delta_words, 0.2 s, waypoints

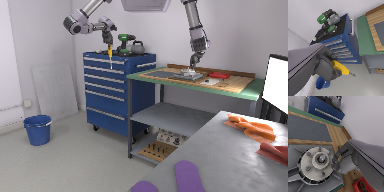R 404 298 1843, -7 100 1, -23 -3 97, 0, tips 15 38 124, 21 55 125, 5 45 65, -12 43 57, -28 39 52. L -272 156 1867, 0 100 0, -4 0 -100, 20, tips 15 -28 124, 22 -63 125, 5 -62 125, -12 -43 56, -28 -40 50. Base. Camera 1243, 0 29 96, 100 -1 0

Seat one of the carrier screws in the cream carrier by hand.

R down 1 tipaway 0t502506498i500494498m500500500r500500500l500499501 L right 0 close 15t506462483i498522491m500516492r500500500l500500500 B500500500
